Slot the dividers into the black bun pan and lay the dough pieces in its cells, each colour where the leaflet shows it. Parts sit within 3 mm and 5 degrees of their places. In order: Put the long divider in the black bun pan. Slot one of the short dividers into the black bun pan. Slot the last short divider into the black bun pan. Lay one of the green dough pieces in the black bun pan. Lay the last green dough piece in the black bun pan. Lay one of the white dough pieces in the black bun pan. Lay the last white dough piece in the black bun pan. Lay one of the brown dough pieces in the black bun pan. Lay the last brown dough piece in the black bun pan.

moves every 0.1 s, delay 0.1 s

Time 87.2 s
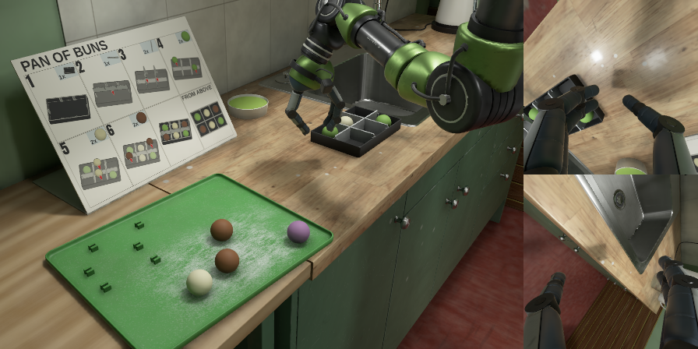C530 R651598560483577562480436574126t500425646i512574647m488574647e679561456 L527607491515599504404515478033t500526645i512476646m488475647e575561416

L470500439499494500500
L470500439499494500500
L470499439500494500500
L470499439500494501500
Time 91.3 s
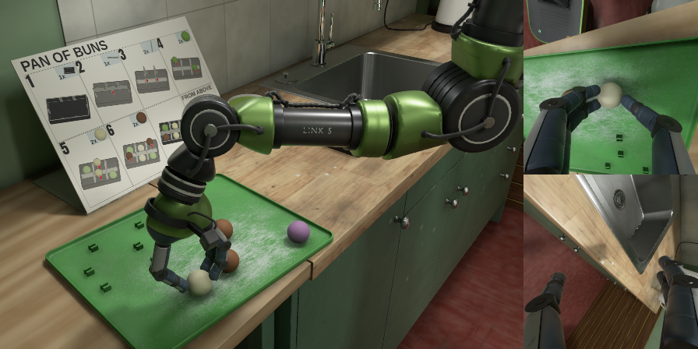C530 R651598560483577562480436574126t500425646i512574647m488574647e679561457 L475621392512599508418515445027t500523646i512478647m488480647e568561407

Lt500494498i500503499m500505498
Lt500491497i500504498m500506498
L501498499t500494499i500503499m500504499
L501496499i500503499m500505499
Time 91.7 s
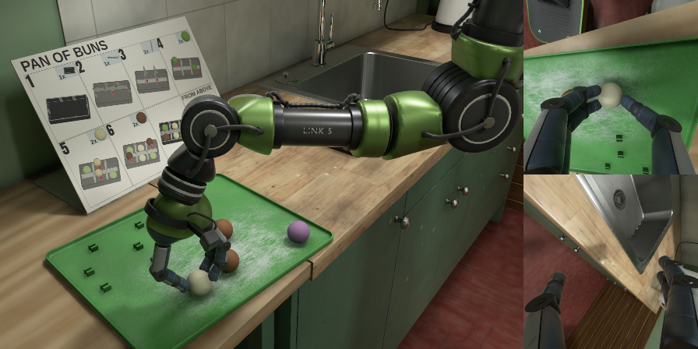C530 R651598560483577562480436574126t500425646i512574647m488574647e679561457 L475621392512599508418515445025t500521645i512479646m488481646e568561407

L501489500t500495499i500504499
L501479500t500494498
L507471508500501500500
L516466522500503500500i500505499m500505498
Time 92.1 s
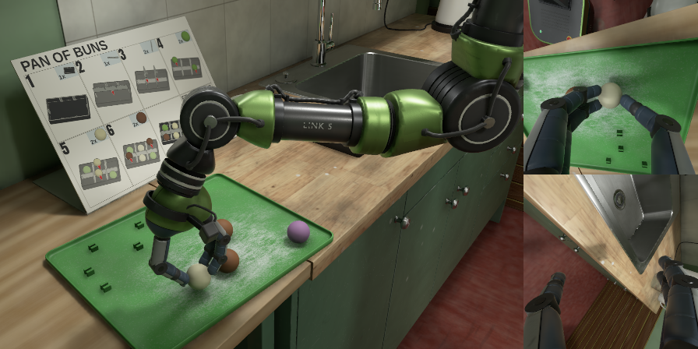C530 R651598560483577562480436574126t500425646i512574647m488574647e679561457 L475617392512599508418514445024t500521645i512479646m488481647e568561407

L527470538500505500500
L534479549501506500500t500494498m500506498
L538488555501506499500t500493498i500505499
L539494557501506499500t500492498m500507499
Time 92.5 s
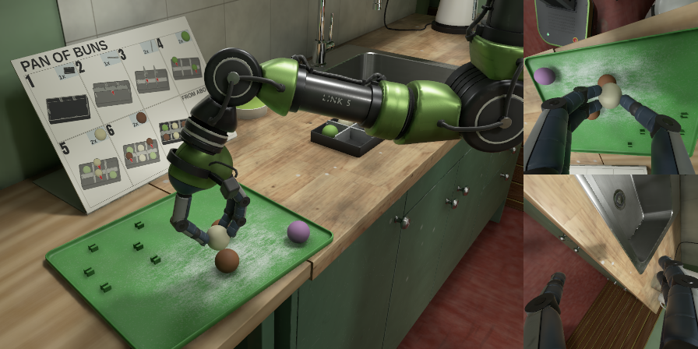C530 R651598560483577562480436574126t500425646i512574647m488574647e679561457 L483608405512599507415514449023t500521645i512480646m488481646e575561408

L539498557501506499500i500505498
L540500558501507500500i500506498m500507498
L539500558501507500500
L540500558501506500500
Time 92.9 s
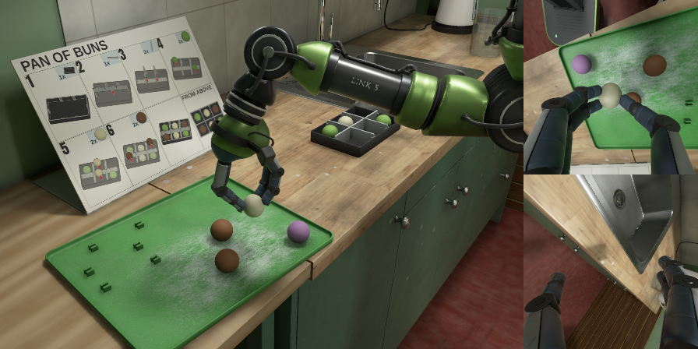C530 R651598560483577562480436574126t500425646i512574647m488574647e679561457 L496607425513599506411514456022t500520645i512480646m488482647e586561406

L539500558501506499500
L540500558501506499500
L539500558501507499500
L539500558501507499500
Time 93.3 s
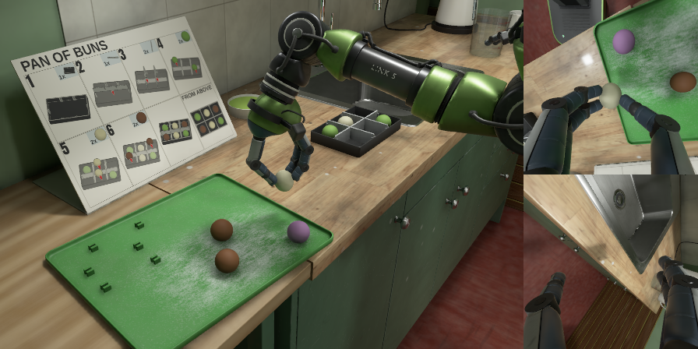C530 R651598560483577562480436574126t500425646i512574647m488574647e679561457 L510607444513599505408514463022t500520645i512480646m488482646e590561401

L539500558501507499500
L539500559501506500500
L539500559501506500500
L540500559501506499500
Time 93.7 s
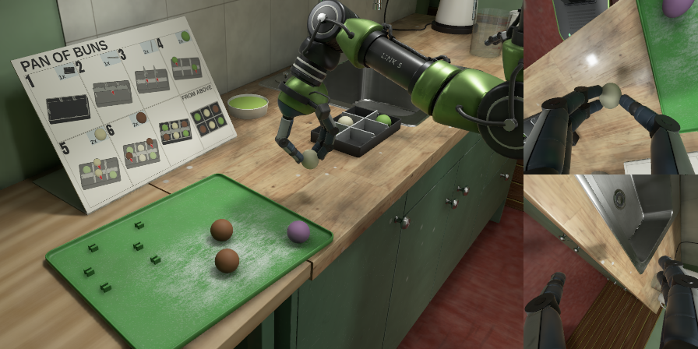C530 R651598560483577562480436574126t500425646i512574647m488574647e679561457 L523607464513599504406514470021t500520645i512480646m488482646e586561400

L539499559501507499500
L539499558501507499500
L539499559501507499500
L540500559501506499500
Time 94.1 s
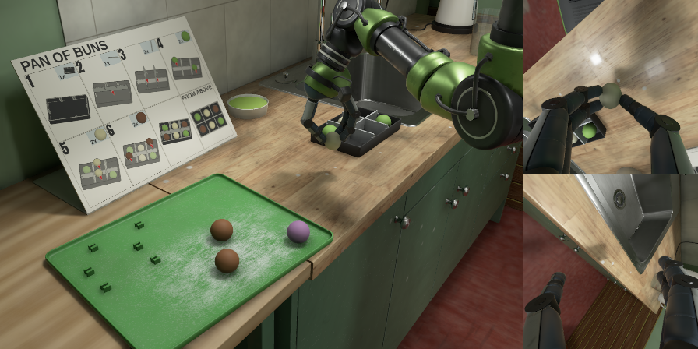C530 R651598560483577562480436574126t500425646i512574647m488574647e679561457 L538607486514599503403514478021t500520645i512480646m488482646e579561409

L540500559500506499500
L540500558500506499500
L539501558501507499500
L538503557501507499500
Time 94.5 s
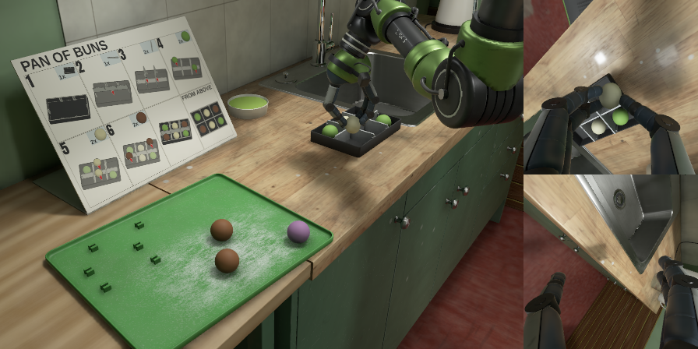C530 R651598560483577562480436574126t500425646i512574647m488574647e679561457 L550607504514599502402514484021t500520645i512480646m488482646e576561420

L534506550501506500500
L526510538501504500500
L517510524
hold
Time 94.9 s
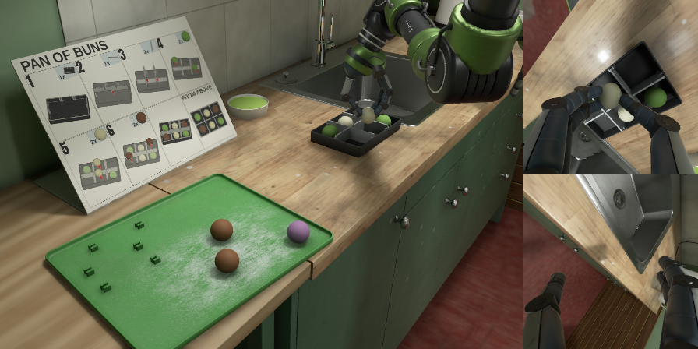C530 R652598560483577562480436574126t500425646i512574647m488574647e679561456 L560610520514599501401514491021t500520645i512480646m488482646e577558434

L503502503
L501500500
hold
L500499499500501500500
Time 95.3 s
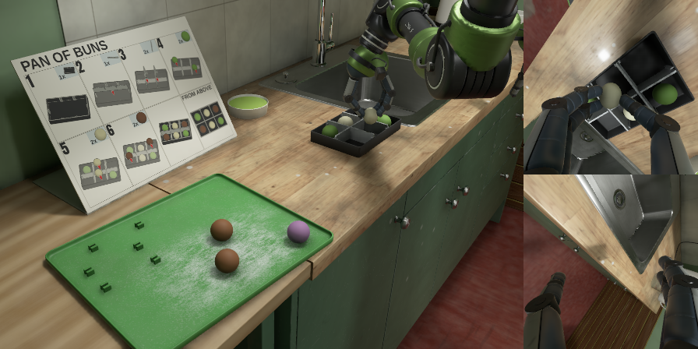C530 R652598560483577562480436574126t500425646i512574647m488574647e679561456 L562611522515599502401515491021t500520645i512480646m488482646e577557436

L500499499
hold
hold
hold
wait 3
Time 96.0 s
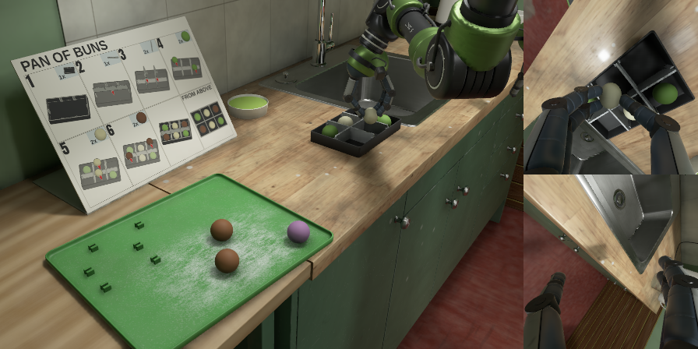C530 R652598560483577562480436574126t500425646i512574647m488574647e679561456 L562611522515599501401515492021t500520645i512480646m488482646e577557436

L500504499
L500508499500499499500
L500511499
L500512499
L500513499
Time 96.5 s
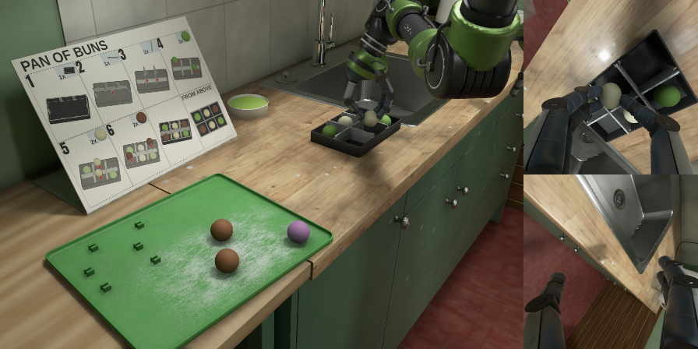C530 R652598560483577562480436574126t500425646i512574647m488574647e679561456 L562614522515599501402515491021t500520645i512480646m488482646e577557436

L500515499
L500514499
L500513499
L500509499
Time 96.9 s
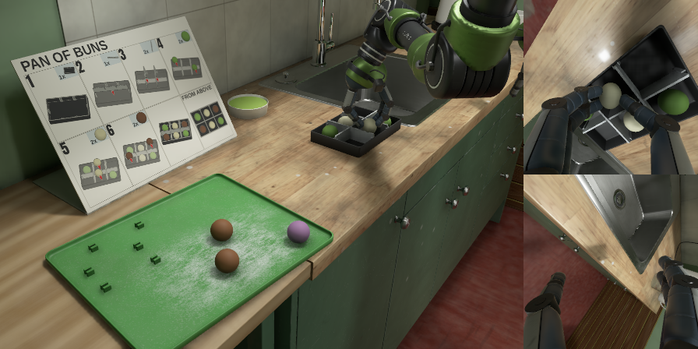C530 R652598560483577562480436574126t500425646i512574647m488574647e679561456 L562618522515599501402515491021t500520645i512480646m488482646e577557437

L500506499
hold
hold
hold
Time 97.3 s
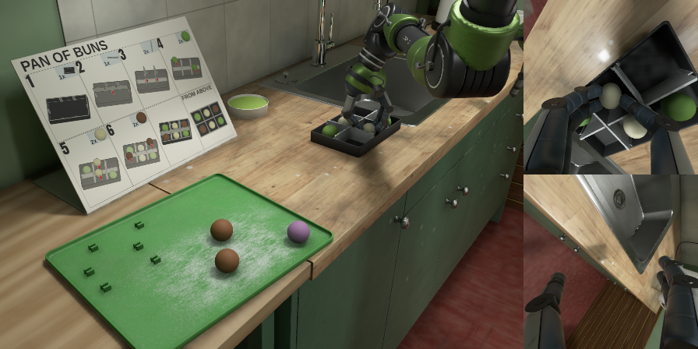C530 R652598560483577562480436574126t500425646i512574647m488574647e679561456 L562621522515599501402515491021t500520645i512480646m488482646e577557437

Lt500496499i500503499m500503499
Lt500501500i500501500m500501500
Lt500502500i500498500m500499500
Lt500503500i500497500m500497500
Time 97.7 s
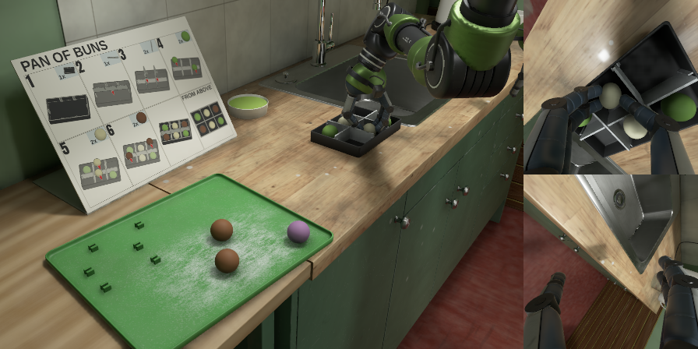C530 R652598560483577562480436574126t500425646i512574647m488574647e679561456 L562621522515599501402515491022t500520645i512480646m488482647e577557437

Lt500503500i500496500m500496500
Lt500503500
Lt500504500i500499500
Li500501500m500497500
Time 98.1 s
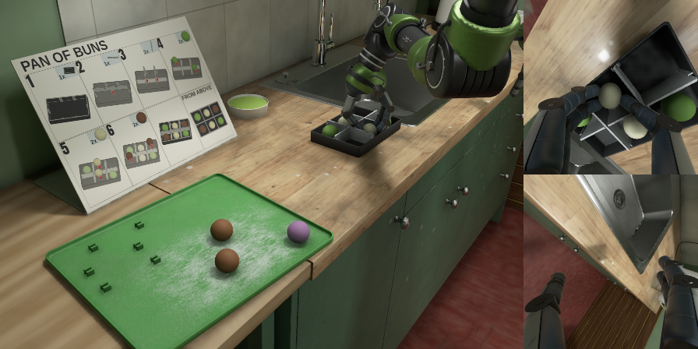C530 R652598560483577562480436574126t500425646i512574647m488574647e679561456 L562621522515599501402515491026t500522644i512476646m488480646e577557437

L500499499t500504501m500496500
L499498499t500504501
L499492499t500504501m500496501
L499483499t500504501
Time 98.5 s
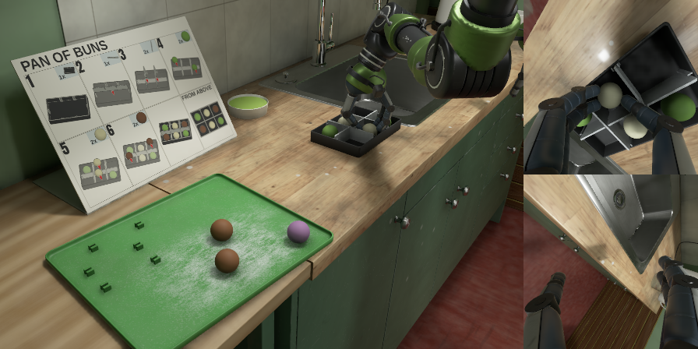C530 R652598560483577562480436574126t500425646i512574647m488574647e679561457 L562621522515599501402515491028t500523645i512477646m488478646e577557437

L494474493m500499501
L486467483t500500501i500499500m500499500
L476468469500499500500t500499500
L467476457500498500500
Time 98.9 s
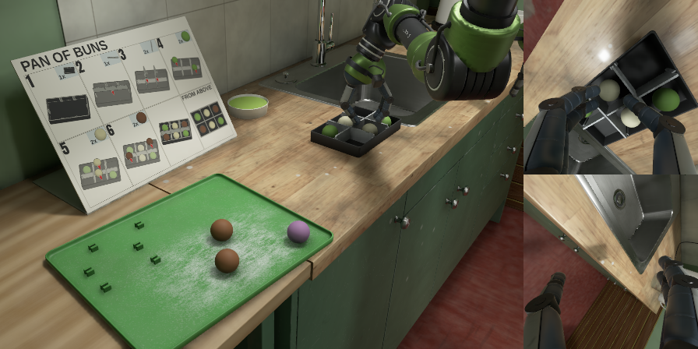C530 R651598560483577562480436574126t500425646i512574647m488574647e679561456 L560614520515599502402515491033t500527646i512477646m488476647e577557435

L461486450500497500500
L458493447499497500500
L457497447499497500500
L458499447
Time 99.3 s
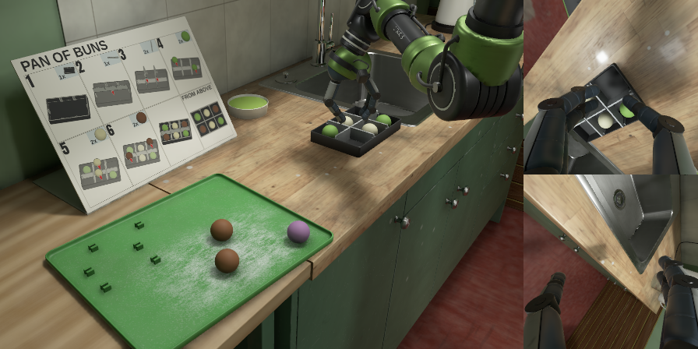C530 R652598560483577562480436574126t500425646i512574647m488574647e679561456 L548607505516599502402516488032t500525645i512476646m488476647e576560422

L458500446500498501500
L458500446500497501500
L458500446500497501500
L458500446499497501500
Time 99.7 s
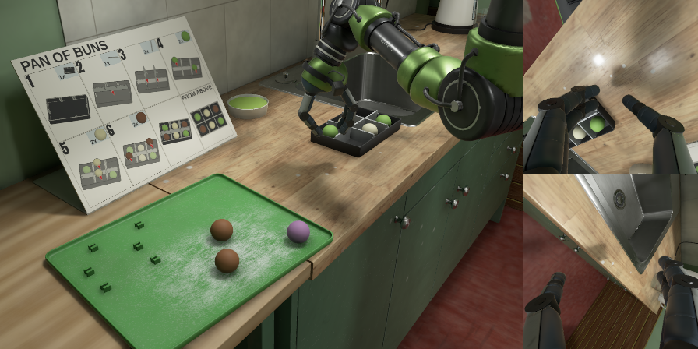C530 R651598560483577562480436574126t500425646i512574647m488574647e679561457 L533607488516599503402516486032t500525645i512476646m488476647e578561411

L458500447499497501500
L458499447
L457500447500497501500
L457499446
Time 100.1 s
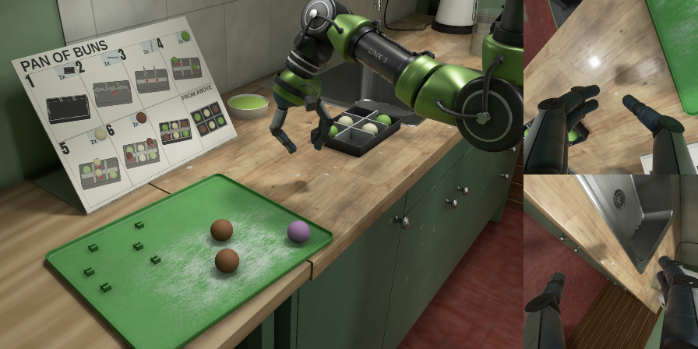C530 R651598560483577562480436574126t500425646i512574647m488574647e679561457 L518607470516599503403516482032t500525645i512476646m488476647e581561405

L457500446500497501500
L458500446499497501500
L458500447499497501500
L457500447499497501500
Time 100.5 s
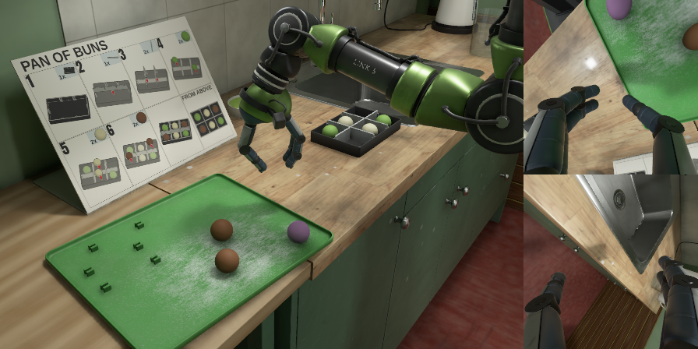C530 R651598560483577562480436574126t500425646i512574647m488574647e679561457 L503607452515599504403516479032t500525645i512476646m488476647e583561405

L457502447
L459505448499498500500
L464509454499498500500
L473512465
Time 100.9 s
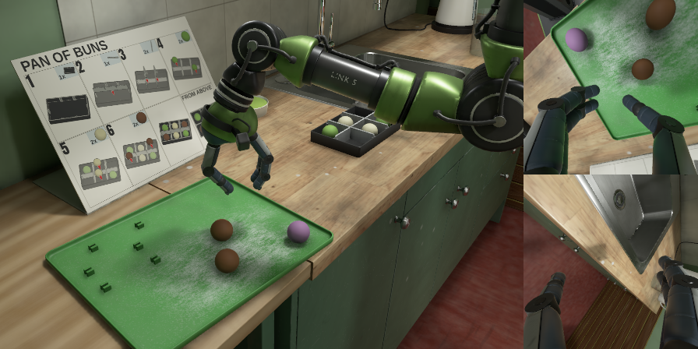C530 R651598560483577562480436574126t500425646i512574647m488574647e679561457 L489608434515599504404516476032t500525645i512476646m488476647e578561408

L483512478500499501500
L492508488
hold
hold
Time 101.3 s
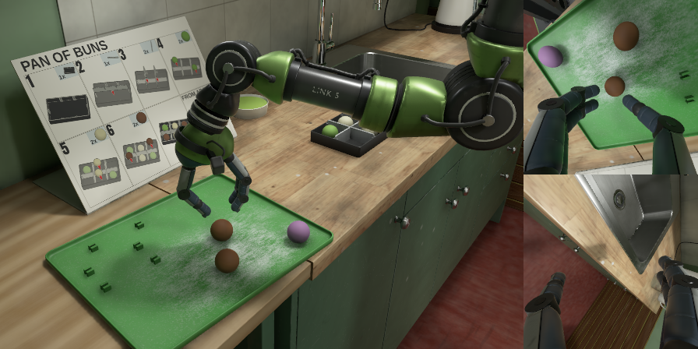C530 R651598560483577562480436574126t500425646i512574647m488574647e679561457 L481612425515599504405516475032t500525645i512476646m488476647e574561409

hold
L500509499t500504500i500495500m500496500
L498518499t500506500i500494500m500495500
L498524498t500505500m500495500
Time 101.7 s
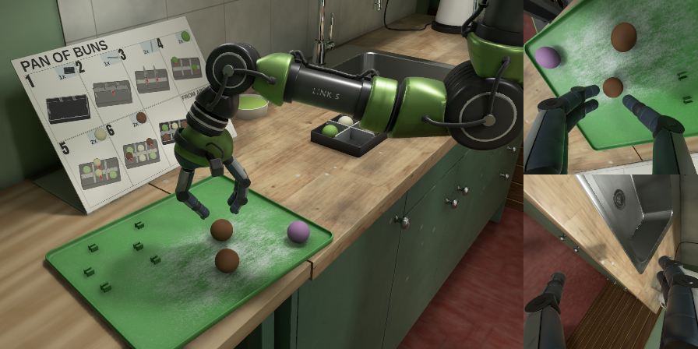C530 R651598560483577562480436574126t500425646i512574647m488574647e679561457 L481613425515599504404515475034t500526645i512475646m488475647e574561409

L499523499500500501500
L500516499
L501508499
hold
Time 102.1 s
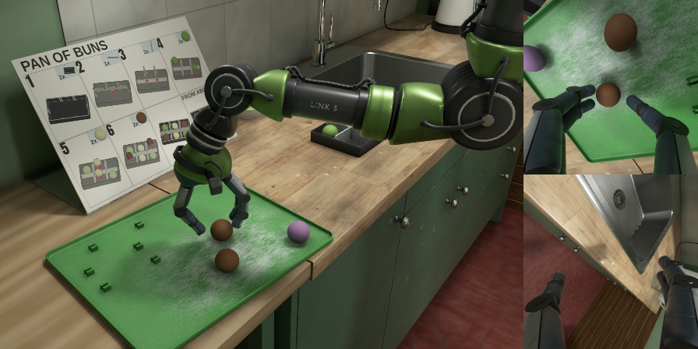C530 R651598560483577562480436574126t500425646i512574647m488574647e679561457 L480620424515599504404515475043t500531645i512471646m488470647e574561409

hold
hold
Lt500495500i500504500m500505500
hold
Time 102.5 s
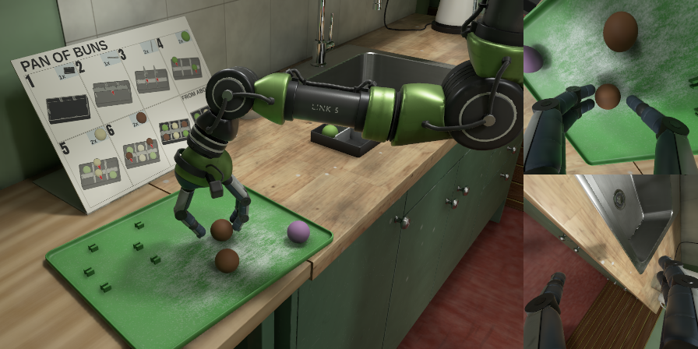C530 R651598560483577562480436574126t500425646i512574647m488574647e679561457 L480621424514599504404515475044t500531645i512470646m488470647e574561409

Lt500495500i500504500m500505500
Lt500495500i500504500m500505500
Lt500495500i500504500m500505500
Lt500495500i500504500m500505500
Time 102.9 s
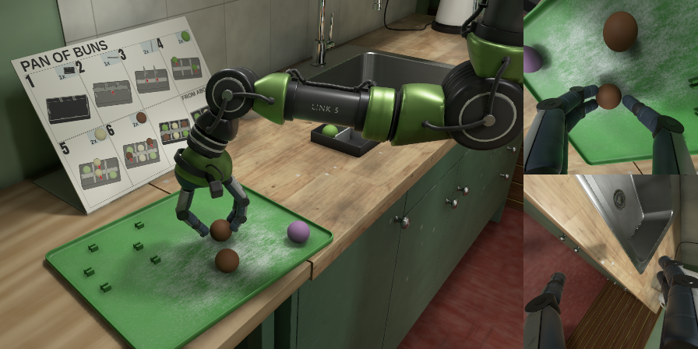C530 R651598560483577562480436574126t500425646i512574647m488574647e679561457 L480621424514599504404515475030t500523645i512476646m488477647e574561409

Lt500495500i500504500m500502500
Lt500499499i500499500
Lt500496499i500502500m500504499
Lt500493498i500505499m500507498
Lt500491497i500507498m500508497
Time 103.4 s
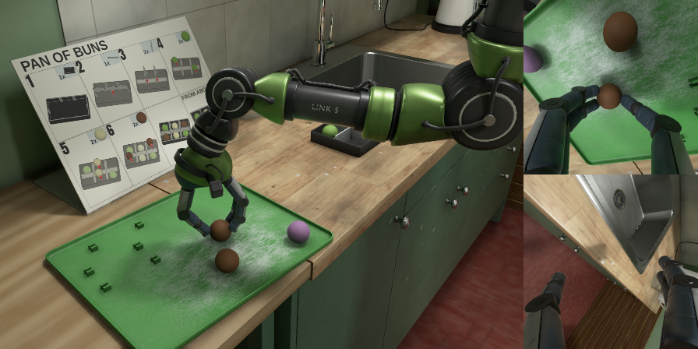C530 R651598560483577562480436574126t500425646i512574647m488574647e679561457 L480621424514599504404515475028t500522645i512477647m488478647e574561409

hold
L501498500i500507498m500508498
L501496500
L501489500
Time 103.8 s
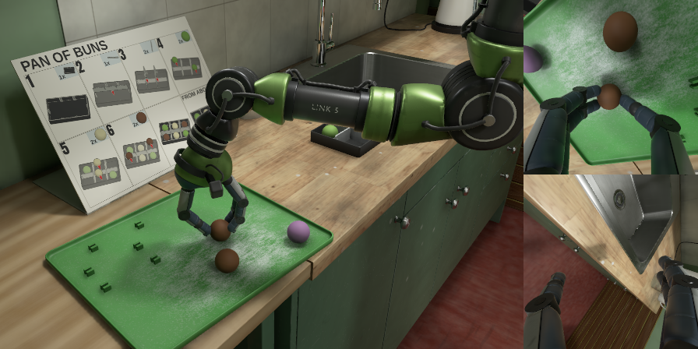C530 R651598560483577562480436574126t500425646i512574647m488574647e679561457 L480621424514599504404515475024t500520645i512478646m488479646e574561409

L501479499
L507471508
L516466522
L526469538500501500500
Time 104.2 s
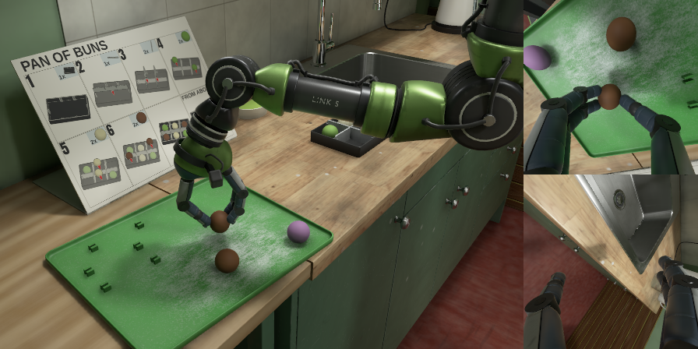C530 R651598560483577562480436574126t500425646i512574647m488574647e679561457 L481615425514599504404514475023t500520645i512479646m488480646e574561409

L533478548500502500500
L537488554500503499500
L538495557
L539498558500502499500
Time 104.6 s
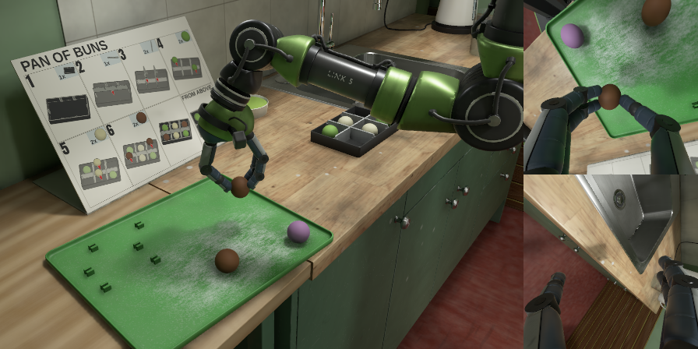C530 R651598560483577562480436574126t500425646i512574647m488574647e679561457 L490607440514599503404514477023t500520645i512480646m488480646e578561408

L539499558500502500500
L539499558501503500500
L539499558
L539500558501503499500
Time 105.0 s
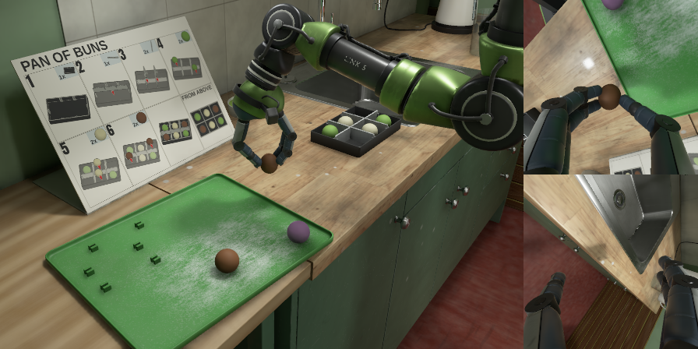C530 R651598560483577562480436574126t500425646i512574647m488574647e679561457 L505607462514599502403514480023t500520645i512480646m488480646e579561408

L539500558
L539500558501503499500
L538499559
L539499559501502499500
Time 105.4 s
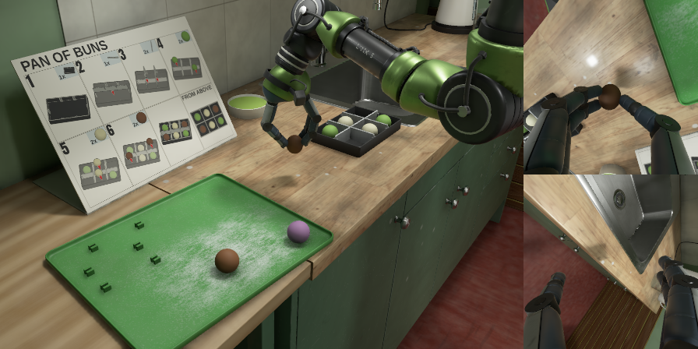C530 R651598560483577562480436574126t500425646i512574647m488574647e679561457 L516607479514599502403514482022t500520645i512480646m488480646e576561412

L538499558500502499500
L539499558500503500500
L539499558
L539499558501503500500
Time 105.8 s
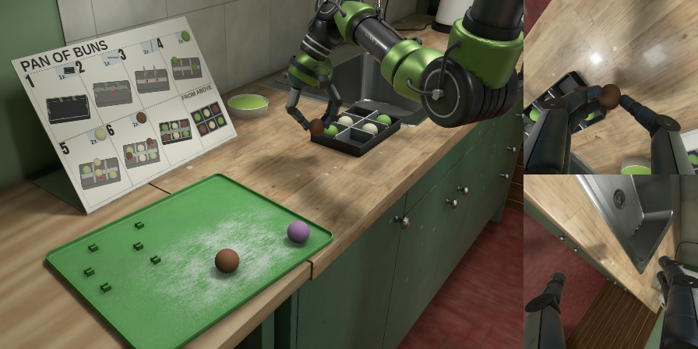C530 R651598560483577562480436574126t500425646i512574647m488574647e679561457 L529607499514599501402514485022t500520645i512480646m488480646e573560423

L538499558
L539499558501503499500
L539499558
L538501557500502499500
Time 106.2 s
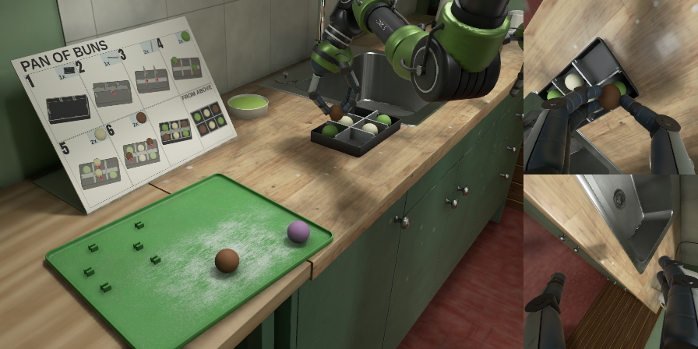C530 R651598560483577562480436574126t500425646i512574647m488574647e679561456 L543607520514599501402514488022t500520645i512480646m488480646e572556437

L537503556500502500500
L533506549501502500500
L526509538501502500500
L517509524
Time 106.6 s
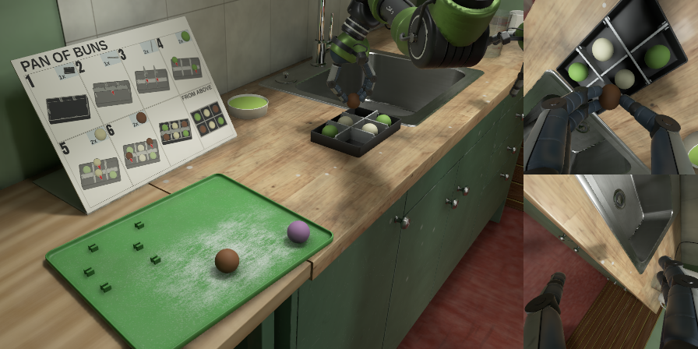C530 R652598560483577562480436574126t500425646i512574647m488574647e679561456 L555608539514599500401514490022t500520645i512480646m488480646e574549454

L509506511
hold
hold
hold
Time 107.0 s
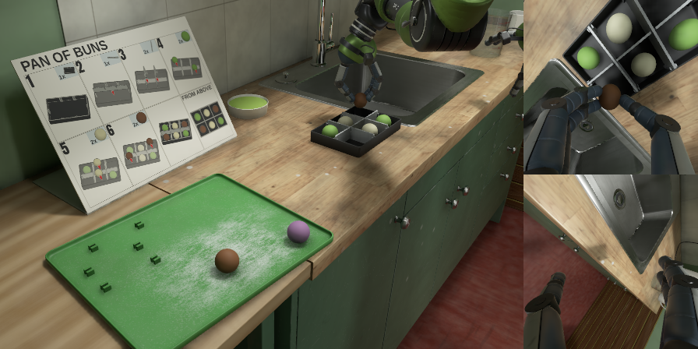C530 R652598560483577562480436574126t500425646i512574647m488574647e679561456 L560611545514599500401514491022t500520645i512480646m488480646e575546460

hold
hold
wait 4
L499503498
L499507498501501499500
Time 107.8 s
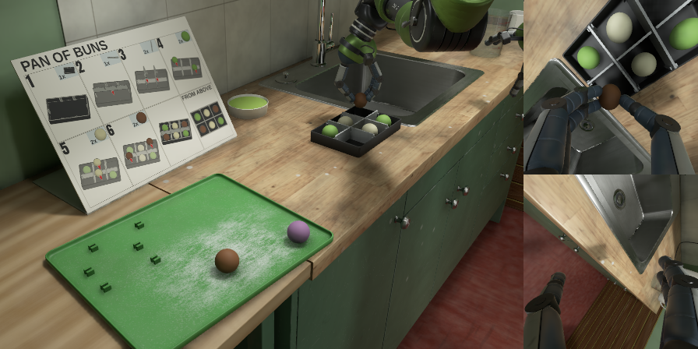C530 R652598560483577562480436574126t500425646i512574647m488574647e679561456 L560611545514599501401514491022t500520645i512480646m488480646e575546460

L499511498
L499513498
L500514498
L500515498
